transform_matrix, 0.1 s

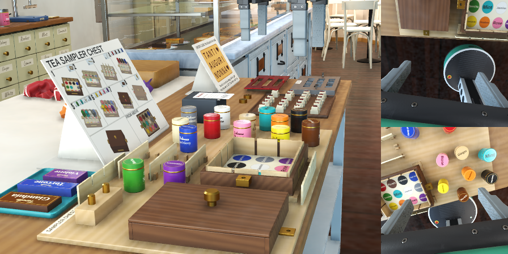R 652 -21 298, 0 0 -100, 0 -100 0, 110. L 419 358 323, 0 0 -100, 0 -100 0, 110. Base. Camera 171 1339 451, 42 -87 -26, -90 -43 -3
right matrix: 1.000 0.000 -0.002 0.652 0.000 -1.000 -0.001 -0.021 -0.002 0.001 -1.000 0.298; gripper: 0.110
left matrix: 1.000 0.001 -0.003 0.419 0.001 -1.000 0.000 0.358 -0.003 0.000 -1.000 0.323; gripper: 0.110
base: 0.000 0.000 0.000

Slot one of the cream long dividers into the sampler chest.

right matrix: 1.000 0.000 -0.001 0.652 0.000 -1.000 -0.001 -0.020 -0.001 0.001 -1.000 0.299
left matrix: 1.000 0.001 -0.001 0.419 0.001 -1.000 -0.001 0.359 -0.001 0.001 -1.000 0.323
base: 0.035 0.041 0.045
